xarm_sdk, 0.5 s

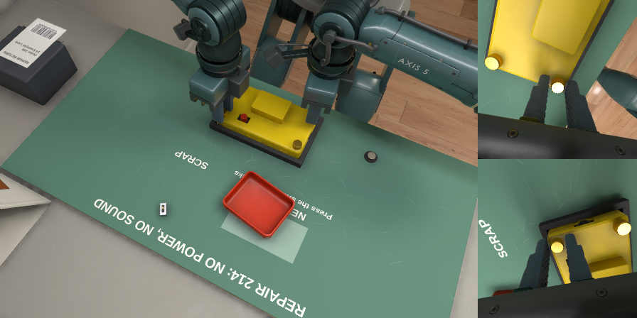R 407 -77 59, 1 0 -100, -100 8 -1, 21. L 333 71 60, 0 0 -100, -99 -17 0, 21. Base. Camera 756 134 617, -43 -22 -88, -46 89 0
right.set_servo_cartesian([406.7, -77.3, 59.3, -179.6, 0.2, -94.5])
right.set_gripper_position(162)
left.set_servo_cartesian([333.3, 71.2, 60.0, 179.9, 0.3, -80.1])
left.set_gripper_position(163)
base.move(0.0, 0.0, 0.0)

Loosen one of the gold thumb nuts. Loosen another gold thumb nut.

right.set_servo_cartesian([407.0, -77.4, 59.8, -179.8, 0.4, -161.0])
left.set_servo_cartesian([333.3, 71.1, 59.7, 179.8, -0.2, -148.6])
base.move(-0.2, -0.1, 0.0)
